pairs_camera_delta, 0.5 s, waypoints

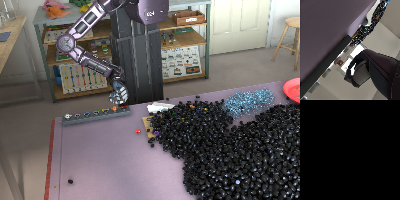R -154 11 1362, -46 56 -69, 89 25 -39, 0, tips 15 31 90, 16 44 92, 6 36 59, -8 34 52, -18 33 47. Base. Camera 733, -7 -87 -49

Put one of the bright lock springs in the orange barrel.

position x=+0 y=+6 z=+6 rotation rx=+7.5 ry=+3.9 rz=-7.7 thumb thumb_x=+0 thumb_y=+2 thumb_z=-1 index index_x=+0 index_y=-2 index_z=-1 middle middle_x=+0 middle_y=+0 middle_z=+0 ring ring_x=+0 ring_y=+0 ring_z=+0 little little_x=+0 little_y=+0 little_z=+0 | base forward=+0 left=+0 turn_left=+0.0
